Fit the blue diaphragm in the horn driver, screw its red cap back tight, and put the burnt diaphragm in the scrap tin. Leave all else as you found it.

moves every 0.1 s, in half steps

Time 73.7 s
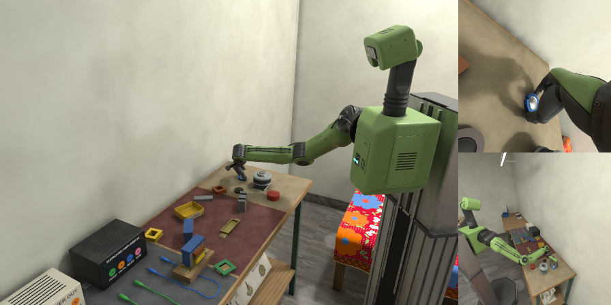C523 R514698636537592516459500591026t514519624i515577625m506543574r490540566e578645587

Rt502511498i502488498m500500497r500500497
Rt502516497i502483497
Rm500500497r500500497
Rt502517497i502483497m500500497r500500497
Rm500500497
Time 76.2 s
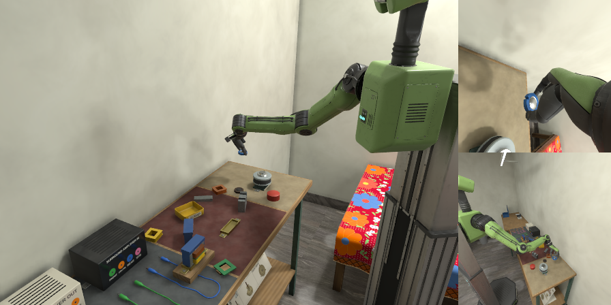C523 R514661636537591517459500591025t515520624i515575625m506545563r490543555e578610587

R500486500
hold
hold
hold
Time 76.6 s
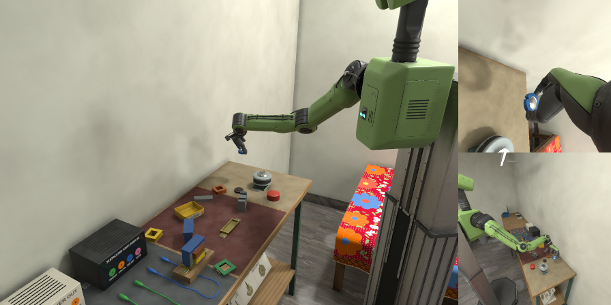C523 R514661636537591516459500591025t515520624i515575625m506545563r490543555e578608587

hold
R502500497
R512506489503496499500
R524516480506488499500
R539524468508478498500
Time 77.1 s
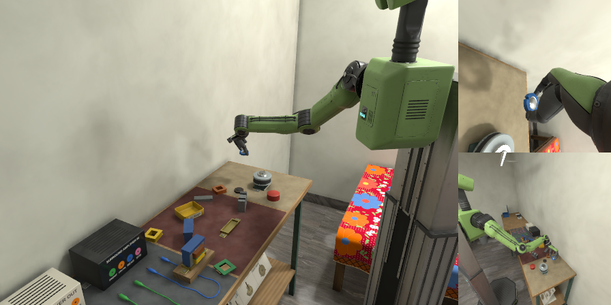C523 R516662634537591520455498589025t515520624i515575625m506545563r490543555e583609588

R550530458508468498500
R556534452507460497500
R556534452504458498500
R552534454499462497500
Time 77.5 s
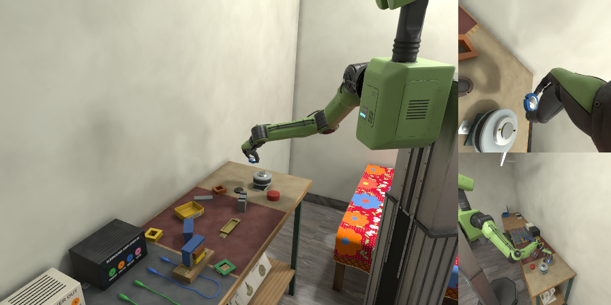C523 R528669625530589534432495573025t515520624i515575625m506545563r490543555e603610593

R548532457498466496500
R541528464495474497500
R530520474495482497500
R514512485
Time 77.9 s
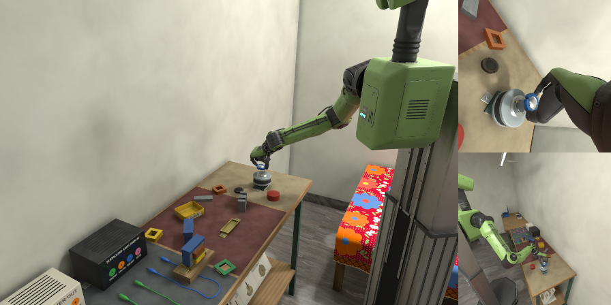C523 R537674618525589538418498558025t515520624i515575625m506545563r490543555e615606596

hold
hold
hold
R500504500
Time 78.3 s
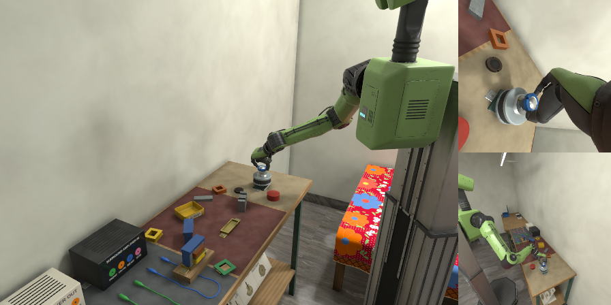C523 R537675617525589538418498557025t515520624i515575625m506545563r490543555e615606596

R502510501497502501500t503517496
R501512498496504502500
R501510498496504502500
R500510500
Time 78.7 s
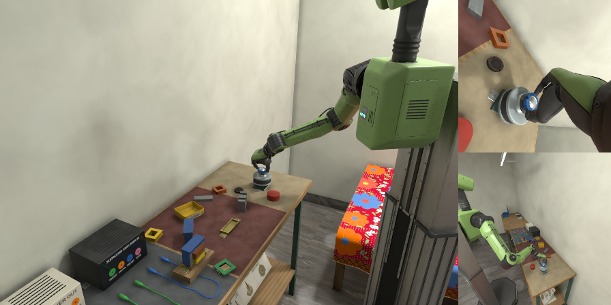C523 R537678617525590536419499559025t516521624i515576625m506545563r490543555e615608595

R500510500497500501500
R500510500497500501500
R500510500
R500506500499500502500
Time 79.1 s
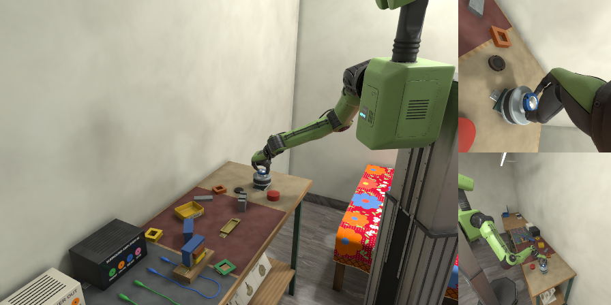C523 R537680617524591534419499559025t516521624i515576625m506545563r490543555e615609594

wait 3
Rt501508499i501491499
Rt501500500i500500501
Rt500499500i500502500
Rt500497500i500503500
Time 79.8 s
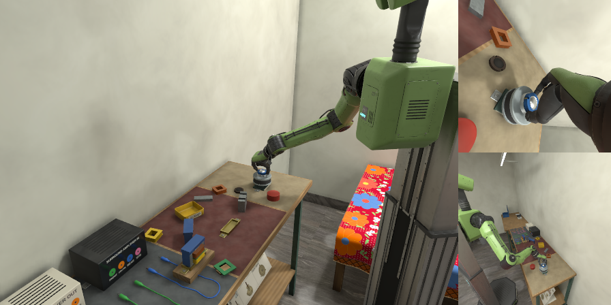C523 R537680617524591534419499559027t515519624i515578625m506545563r490543555e615609594

Rt500496500i500503500
Rt500491500i500506500m500499503r500499503
R500498500i500504500m500499506r500498506
Rt500495500r500498508
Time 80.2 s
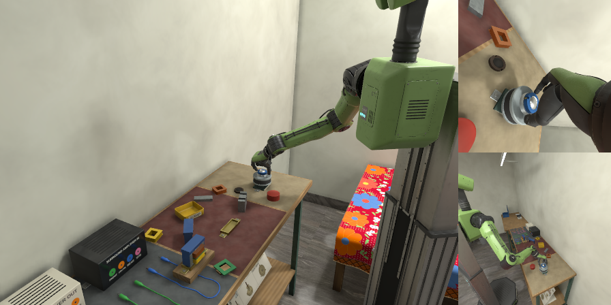C523 R537680617524591534419499559037t515511624i515583625m506544567r490541559e615609594

Rm500500506r500498506
Rm500500506r500499505
hold
hold
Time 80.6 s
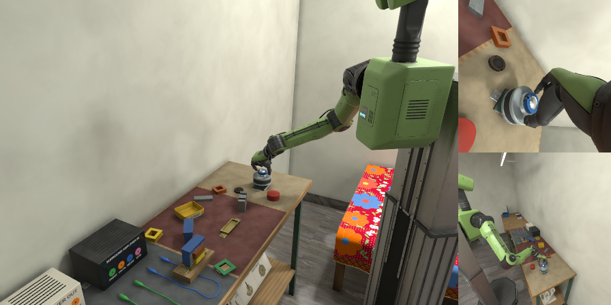C523 R537680617524591534419499559038t515510624i515583625m506544573r490540565e615609594

R498488499
R499472497504498500500
R500470496507486497500
R501484491507466493500m500499501
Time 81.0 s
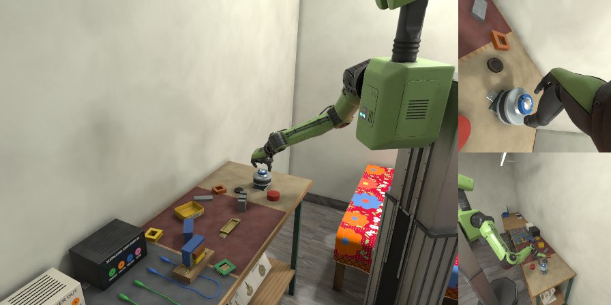C523 R537675617522589539415498553038t515510624i515583625m506544574r490540566e616606596

R501498484506448490500
R503510476506436487500
R507518469506432487500
R509520466505430489500
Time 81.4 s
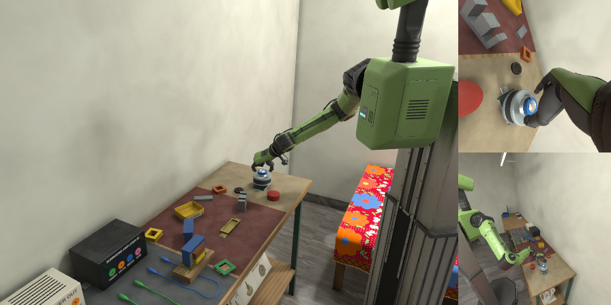C523 R537677612508586551400506507038t515510624i515583625m506543575r490540566e620599600

R513520463505432491500
R516518463504438493500
R519516462503442495500
R521514462504444498500
